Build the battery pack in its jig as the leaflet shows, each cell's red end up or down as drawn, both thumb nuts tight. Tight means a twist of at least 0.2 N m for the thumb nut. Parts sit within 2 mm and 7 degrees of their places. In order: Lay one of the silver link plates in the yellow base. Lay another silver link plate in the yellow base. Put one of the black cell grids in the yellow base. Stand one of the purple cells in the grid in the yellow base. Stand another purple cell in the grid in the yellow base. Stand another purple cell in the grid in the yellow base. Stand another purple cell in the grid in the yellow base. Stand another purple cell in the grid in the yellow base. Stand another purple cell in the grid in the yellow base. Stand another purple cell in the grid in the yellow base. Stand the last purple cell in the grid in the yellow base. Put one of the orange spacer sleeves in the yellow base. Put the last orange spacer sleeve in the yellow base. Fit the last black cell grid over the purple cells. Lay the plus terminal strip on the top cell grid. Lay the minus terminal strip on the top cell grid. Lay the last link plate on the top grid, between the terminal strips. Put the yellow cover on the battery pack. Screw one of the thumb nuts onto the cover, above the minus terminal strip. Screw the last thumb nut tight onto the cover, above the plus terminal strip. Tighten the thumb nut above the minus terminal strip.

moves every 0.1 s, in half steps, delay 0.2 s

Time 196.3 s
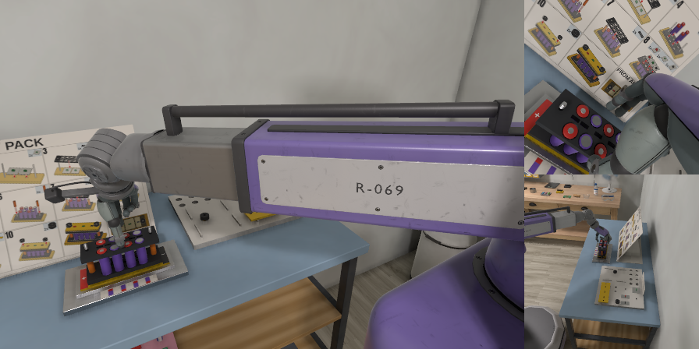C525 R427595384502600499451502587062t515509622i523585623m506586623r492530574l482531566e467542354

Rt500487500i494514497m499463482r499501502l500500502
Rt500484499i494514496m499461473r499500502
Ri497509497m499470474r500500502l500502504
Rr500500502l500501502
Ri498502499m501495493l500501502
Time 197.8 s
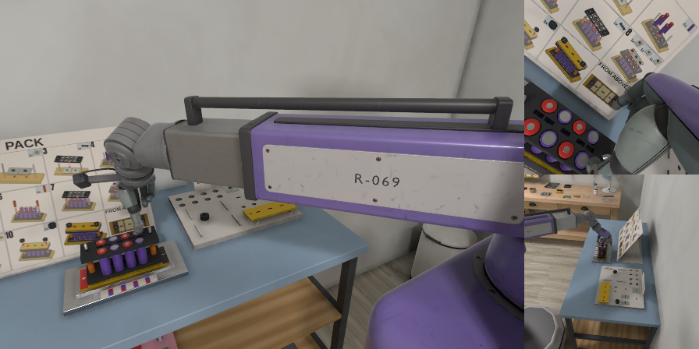C525 R437594397502600499451502587037t515510616i515588619m506536587r491531579l482532570e477542367

R569514585t500501498i500501499m501500500r500500499
R569516585500500500500t500502498i500499497
R569516585t500501498i501497498
R567514586t500504500i501493498m500499497r500499496l501499498
R568514588t500501499i500499498m499500500r500499500l500500501
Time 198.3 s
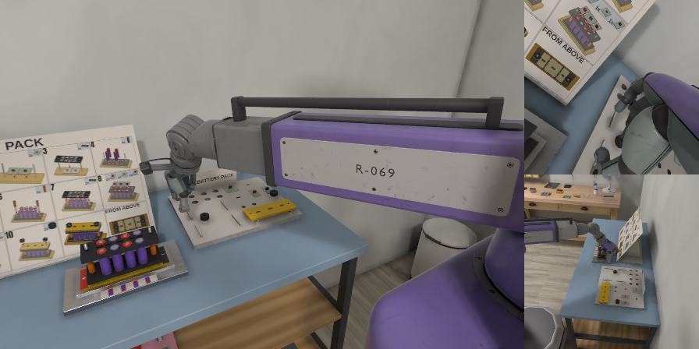C525 R454599419501600499452502587028t516516608i515581609m507536587r491532578l482533570e492545385

R569514585t500503498i500499499m499500500r500500499l500500501
R569516585t500505498i500497499m500499497r500499497l501500498
R569516585503502501500t500499500i500502500m500500501r500501500l501500501
R568514588t500498500i500502498r500500501
R569514585l500501502
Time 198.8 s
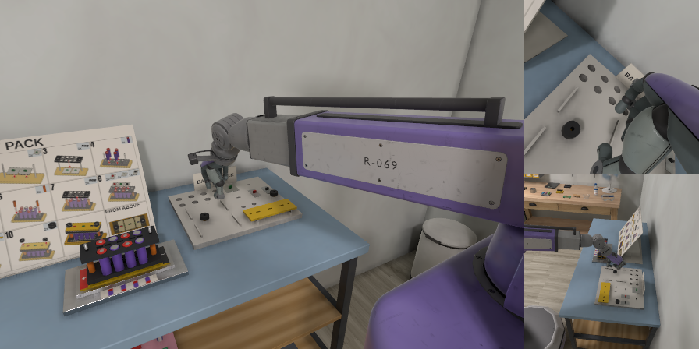C525 R471603442501600499452502588021t516520607i516576607m506535584r491531576l482532568e506549403

R568516584m500501501l500501501
R568520584
R563530578501500502500l500500501
R551538565
R535538543
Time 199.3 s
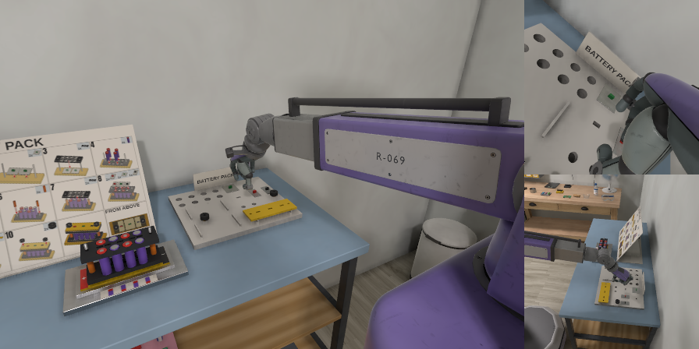C525 R489608464501600499452501588026t516517607i516579605m506536587r491531578l482532570e519554423

R519534522
R507518505
R503506501
hold
hold
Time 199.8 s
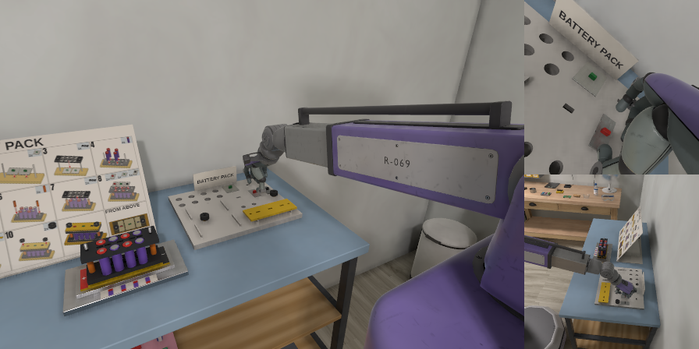C525 R495616472500600499452500588026t516517607i516579605m506536587r491531578l481532570e523560428

R503504496
R503512496500502500500
R501520497
R500522500
R502518499
